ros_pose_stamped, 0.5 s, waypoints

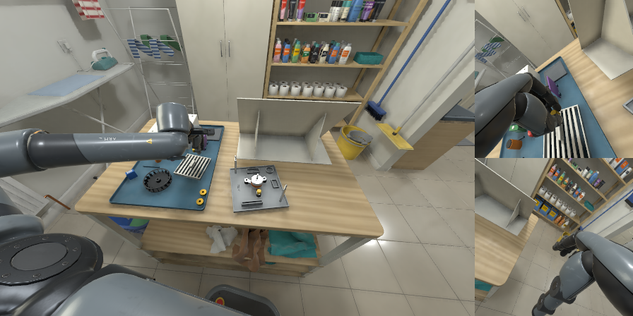R 380 -419 371, 1 0 -100, 100 0 1, 96, tips 17 -13 122, 29 106 123, 6 107 125, -18 107 121. L 524 273 109, 0 0 -100, -96 -28 0, 4, tips 17 -37 122, 24 -58 124, 6 -57 124, -13 -42 57. Base. Head 15 45. Camera 128 20 512, 68 18 -71, 25 -97 0
right_pose: {position: {x: 0.3802, y: -0.4189, z: 0.3714}, orientation: {x: 0.705, y: 0.709, z: 0.003, w: 0.003}}
right_gripper: {position: 0.0960}
right_thumb: {thumb_x: 0.0169, thumb_y: -0.0127, thumb_z: 0.1219}
right_index: {index_x: 0.0291, index_y: 0.1060, index_z: 0.1235}
right_middle: {middle_x: 0.0056, middle_y: 0.1070, middle_z: 0.1246}
right_ring: {ring_x: -0.0180, ring_y: 0.1068, ring_z: 0.1211}
left_pose: {position: {x: 0.5235, y: 0.2733, z: 0.1085}, orientation: {x: -0.801, y: 0.598, z: 0.001, w: 0.002}}
left_gripper: {position: 0.0037}
left_thumb: {thumb_x: 0.0174, thumb_y: -0.0374, thumb_z: 0.1224}
left_index: {index_x: 0.0245, index_y: -0.0578, index_z: 0.1243}
left_middle: {middle_x: 0.0056, middle_y: -0.0573, middle_z: 0.1245}
left_ring: {ring_x: -0.0135, ring_y: -0.0418, ring_z: 0.0568}
base: {forward: 0.0000, left: 0.0000, turn_left: 0.000}
head: {pan: 0.254, tilt: 0.790}

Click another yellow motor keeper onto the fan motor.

right_pose: {position: {x: 0.3804, y: -0.4189, z: 0.3713}, orientation: {x: 0.705, y: 0.709, z: 0.003, w: 0.003}}
right_thumb: {thumb_x: 0.0168, thumb_y: -0.0127, thumb_z: 0.1219}
right_index: {index_x: 0.0291, index_y: 0.1059, index_z: 0.1235}
left_pose: {position: {x: 0.5114, y: 0.1373, z: 0.1490}, orientation: {x: -0.706, y: 0.708, z: -0.002, w: 0.000}}
left_gripper: {position: 0.0000}
left_thumb: {thumb_x: 0.0200, thumb_y: -0.0593, thumb_z: 0.1129}
left_index: {index_x: 0.0235, index_y: -0.0450, index_z: 0.1194}
left_middle: {middle_x: 0.0056, middle_y: -0.0457, middle_z: 0.1190}
left_ring: {ring_x: -0.0133, ring_y: -0.0419, ring_z: 0.0567}
